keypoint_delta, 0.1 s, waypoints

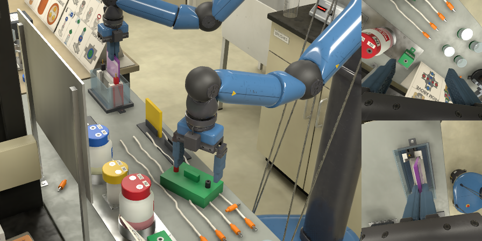R -211 906 1797, -4 100 7, 87 0 50, 5. L 63 815 1052, 0 100 0, 86 0 -51, 94. Base. Camera 1085, 1 55 84, 100 -3 0

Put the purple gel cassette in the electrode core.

R492533515512501485503501480 L500500501 B500501500
